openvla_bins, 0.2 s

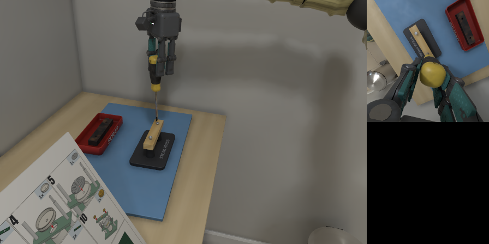R -62 -153 801, -7 85 52, -56 -47 68, 31. Base. Camera 1360, 7 -85 -53

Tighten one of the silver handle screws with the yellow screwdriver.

126 127 128 134 59 85 49 128 128 128
